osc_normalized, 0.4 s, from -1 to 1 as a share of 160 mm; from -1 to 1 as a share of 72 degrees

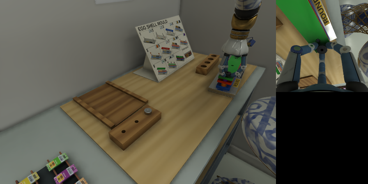R 355 -146 106, 0 0 -100, -61 79 0, 25, tips 0 -21 146, 18 10 147, -17 10 146. Base. Camera 203 545 425, 60 -58 -55, -72 -69 -5

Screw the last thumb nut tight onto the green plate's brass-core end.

[0.000, 0.000, 0.000, -0.003, 0.002, -0.241, 0.86, 0.000, -0.010, 0.000, 0.011, 0.007, 0.002, -0.011, 0.006, 0.000, 0.000, 0.000, 0.000]
